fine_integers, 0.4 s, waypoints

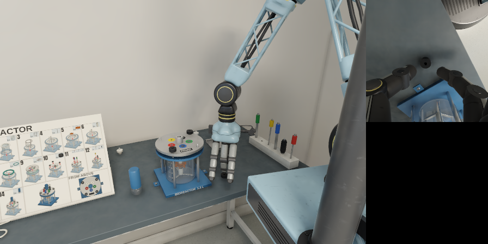R 425 197 66, -4 2 -100, -89 45 5, 36, tips 0 -31 176, 30 125 157, 0 28 178, -30 124 157. Base. Camera -278 473 535, 92 -15 -37, -18 -98 -4
42497,19695,6572,16295,-26540,-590,3647,0,-3141,17610,3034,12465,15700,0,2836,17801,-3034,12435,15677,0,0,0

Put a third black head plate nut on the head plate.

42595,19846,2263,16281,-26582,-546,3616,0,-3106,17603,3034,12489,15731,0,2912,17748,-3034,12408,15700,3,0,-1
